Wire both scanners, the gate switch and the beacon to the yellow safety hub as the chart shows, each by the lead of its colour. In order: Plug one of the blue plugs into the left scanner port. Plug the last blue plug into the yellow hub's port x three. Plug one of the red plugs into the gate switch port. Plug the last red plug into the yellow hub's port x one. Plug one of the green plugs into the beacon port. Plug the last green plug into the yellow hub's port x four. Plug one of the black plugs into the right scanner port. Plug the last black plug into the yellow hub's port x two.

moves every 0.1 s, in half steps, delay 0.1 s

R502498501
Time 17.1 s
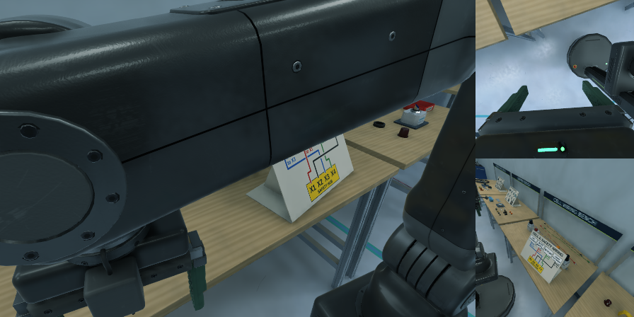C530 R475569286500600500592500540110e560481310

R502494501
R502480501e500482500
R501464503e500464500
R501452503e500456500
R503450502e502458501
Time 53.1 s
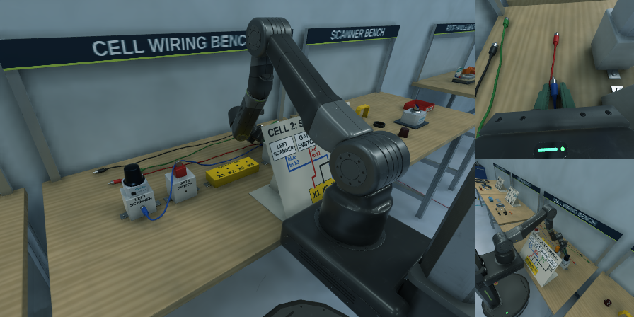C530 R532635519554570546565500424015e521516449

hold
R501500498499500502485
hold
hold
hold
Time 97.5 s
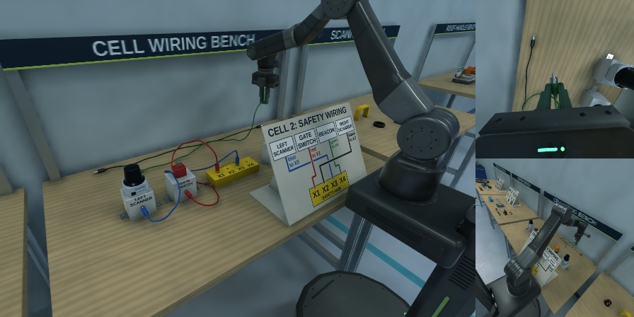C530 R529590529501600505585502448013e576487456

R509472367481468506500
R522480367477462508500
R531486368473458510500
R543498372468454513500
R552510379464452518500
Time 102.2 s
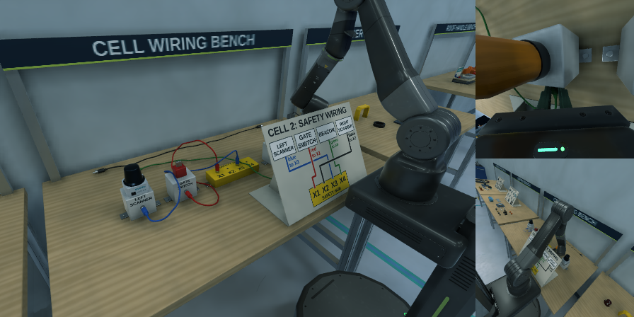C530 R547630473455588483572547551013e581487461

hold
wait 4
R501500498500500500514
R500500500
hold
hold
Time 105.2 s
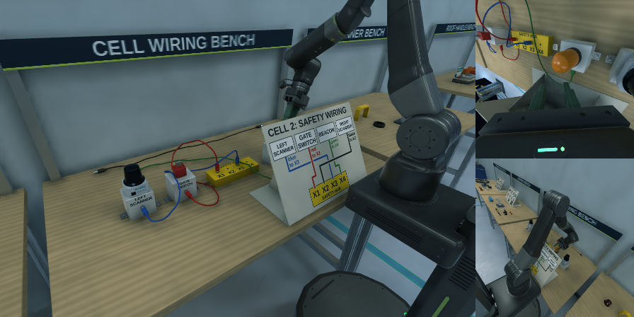C530 R540588478468583455546555569033e593474446

R381464509513462537500
R374482511516464539500
R372498512519466539500
R373510510520468537500
R376522510521468536500
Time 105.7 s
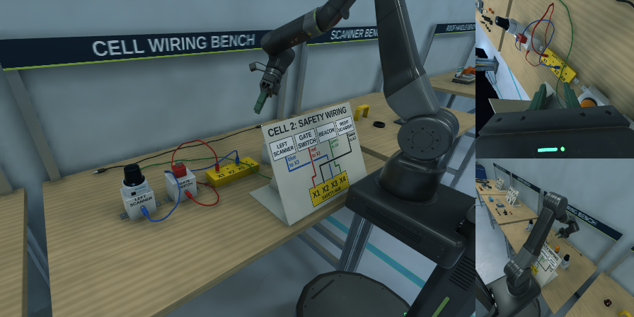C530 R511583481458578454506552585033e580481450

R377528511521468536500
R379536512522470534500
R380540510522470531500
R383546510521470528500
R386552510521470528500
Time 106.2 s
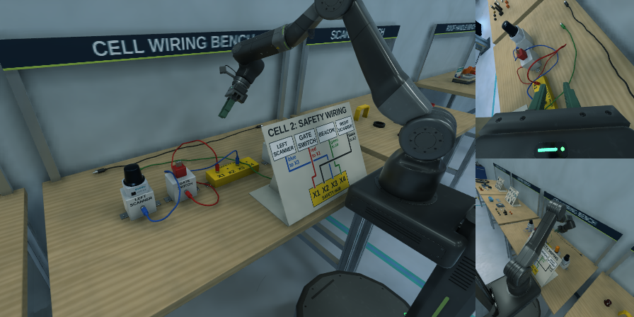C530 R478592484450574455466531589033e561499456

R388558509520472527500
R393560510519474524500
R406556509519476522500
R420550507517480518500
R444536505512486514500
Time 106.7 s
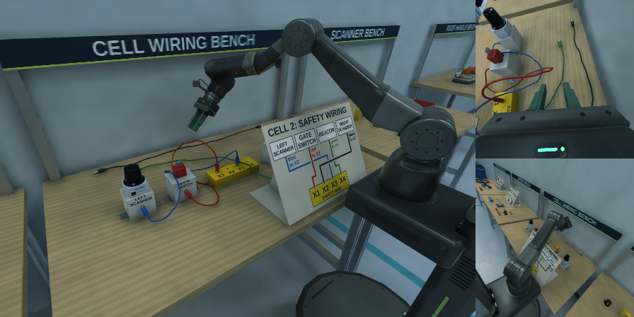C530 R450607487447572455440507580033e544524460

R463524503506492509500
R483512502504496505500
hold
hold
hold
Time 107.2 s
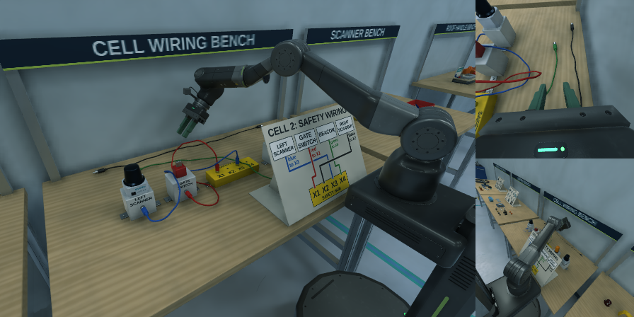C530 R443612488446571455435500576033e541531460

R503498500
hold
R504496501
hold
hold
hold
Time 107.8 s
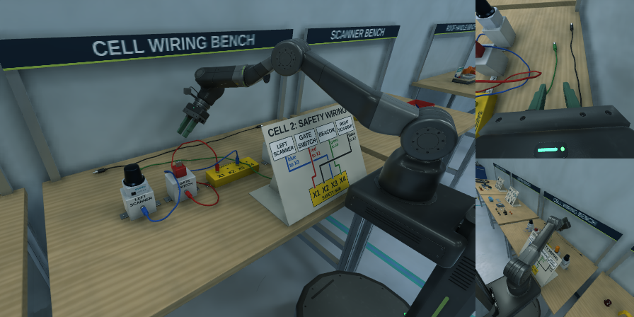C530 R443612488446571455435500576033e541531460

B500503500
B500514500
B499528500
B499542500
B499552500
B499558500
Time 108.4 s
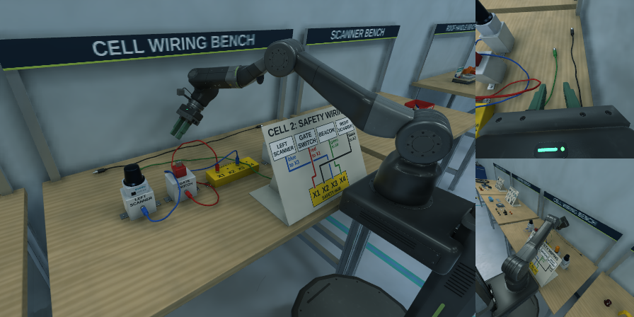C530 R432611480446571455435500576033e528531450

B499560500
B499558500
B499552500
B499542500
B500530500
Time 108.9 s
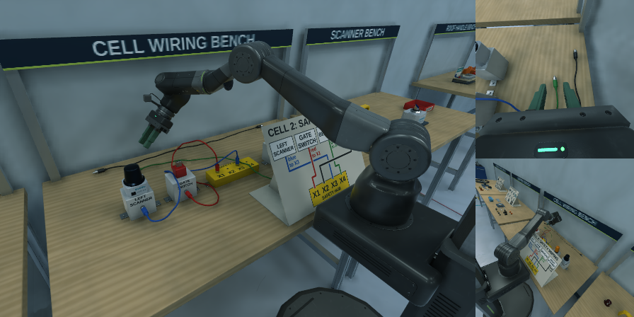C530 R407612462446571455435500576033e505531433

B500516501
hold
hold
hold
hold
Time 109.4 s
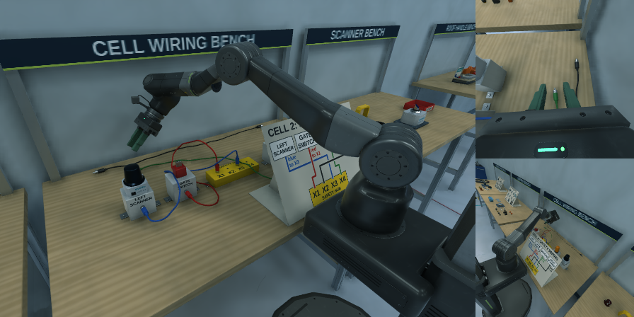C530 R403611458446571455435500576033e501531431

hold
hold
hold
R503510500500498500500
R503524500500498500497
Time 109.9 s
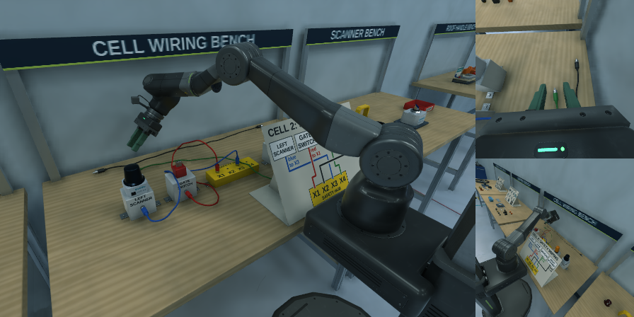C530 R403612458446571454435500576033e501532431

R504538498500496500507
R504544498499494502505
R504548498499494502500
R503550500500496500505
R501548498500496500500
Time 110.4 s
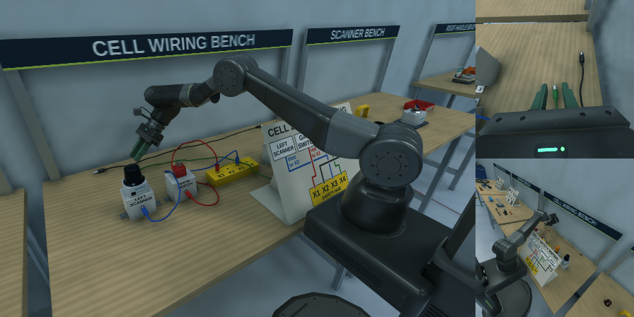C530 R403625458448571452432500573025e499541433

R502548497500494500500
R504540498
R504530498500496500500
R503516500
R503508500500500500503
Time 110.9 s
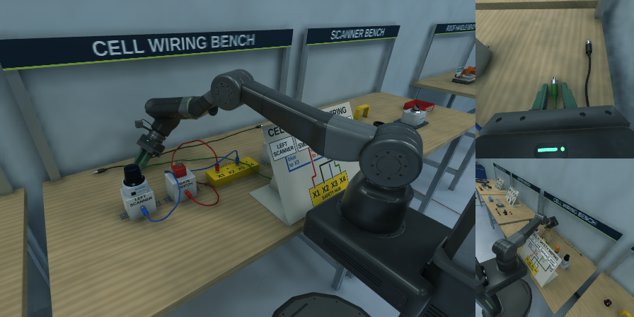C530 R403635457451571449429500570025e497550434

hold
R503498500
R503498500502500501475
hold
hold
hold
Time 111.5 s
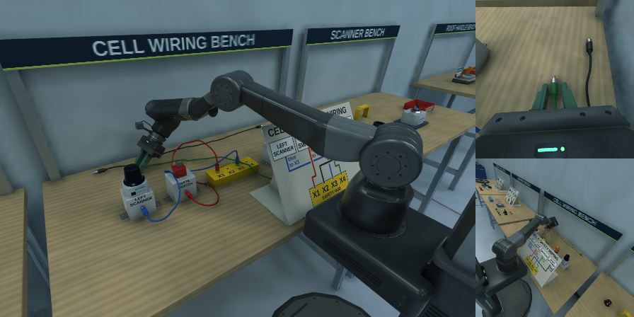C530 R403635457450571450429500570024e497550434

hold
hold
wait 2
R508482499498502499500
R516464502498504496500
R532438504500506490500
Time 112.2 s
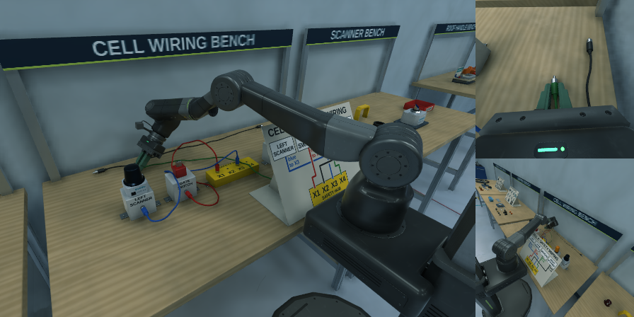C530 R404633457450571450430501571013e498546433

R548420506502510481500
R567406508502518471500
R586404509501524466500
R600410513502526461500
R609418514502528454500
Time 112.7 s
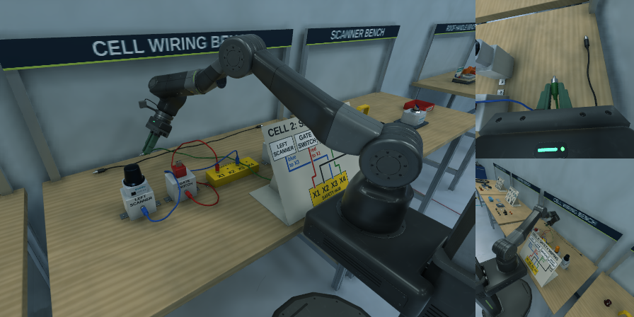C530 R423609460462583459446517583013e508517429

R615426516502530451500
R620434517503534450500
R626442519502536447500
R630452520502536444500
R630464520503536442500
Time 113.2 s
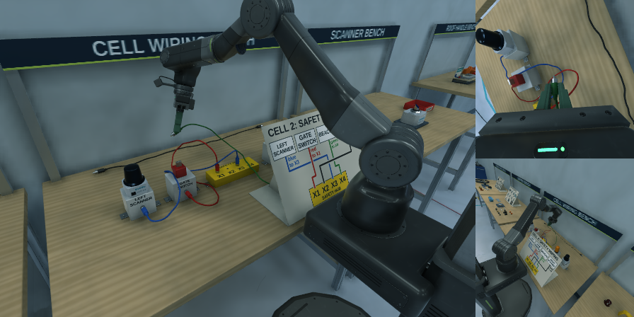C530 R455593464492594467487532594013e520498424

R628474519503538442500
R627486517502538444500
R625500516502538444500
R620520513503538442500
R613540509502538444500
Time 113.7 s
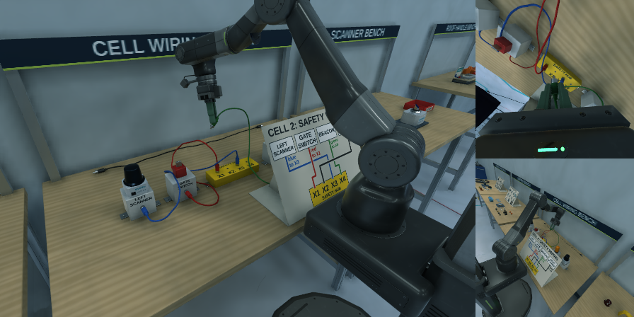C530 R488591468528589465536524590013e525495426

R602566501500536447500
R588584493500532453500
R565586486502526461500
R543578482502520471500
R528560483500514480500
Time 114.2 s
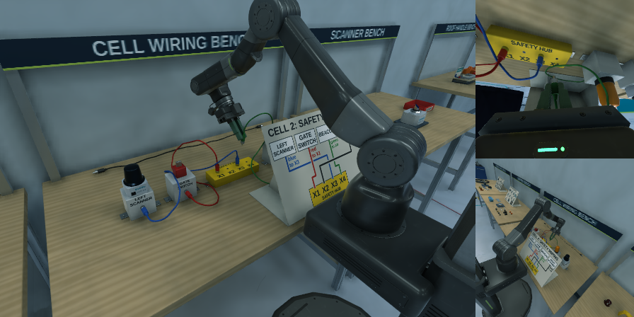C530 R507609467549575455563505577013e520508436

R517540488500510487500
R509518492
R504506495
hold
hold
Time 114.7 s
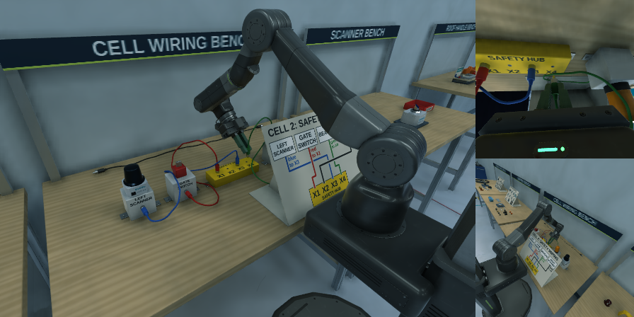C530 R510617465552571452568500573013e518512438

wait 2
R500502500
R499506502
R499508502
R499508502
R499510502
